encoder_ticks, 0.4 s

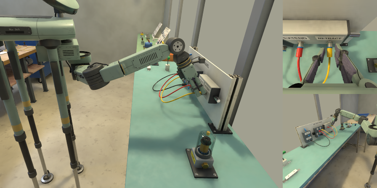R joints 87 102 -70 75 -90 78 11, 729 -486 167, 54 -20 -82, -35 -94 0, 30. Torso joints 575. Base. Camera 189 -1082 503, 34 83 -44, 93 -36 5
3041,3203,1256,2898,1020,2935,2171,30,575,0,0,2048

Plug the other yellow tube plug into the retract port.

3115,3217,1301,2985,1043,2947,2198,30,575,0,0,2048
